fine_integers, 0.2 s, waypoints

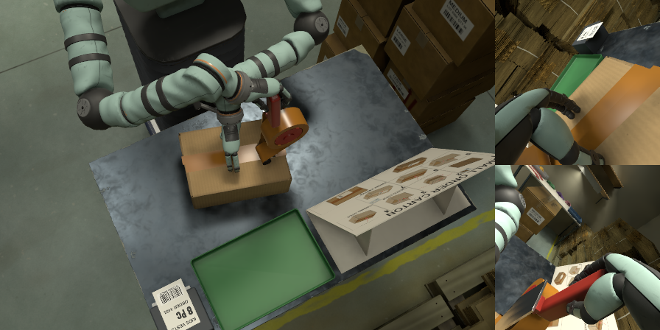R 482 22 1156, 11 20 -97, 27 94 23, 15, tips 5 27 103, 16 53 105, 3 56 105. L 457 -70 916, 2 0 -100, -96 28 -2, 64, tips 13 -1 105, 18 -77 105, 3 -78 106. Base. Camera 912 -281 2092, -32 19 -93, 46 89 2
48239,2235,115639,4284,30160,3347,1522,546,2671,10288,1646,5297,10482,311,5608,10531,45665,-6983,91632,-18842,24996,-203,6435,1251,-71,10454,1804,-7744,10524,294,-7788,10564,0,0,0

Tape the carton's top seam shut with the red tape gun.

48009,1050,115510,4309,30160,3459,0,1644,5775,8786,1652,3191,9482,362,4077,9828,45593,-6819,90755,-18826,25052,-89,4953,921,-490,10434,1810,-7754,10521,318,-7427,10652,-57,-1,-2
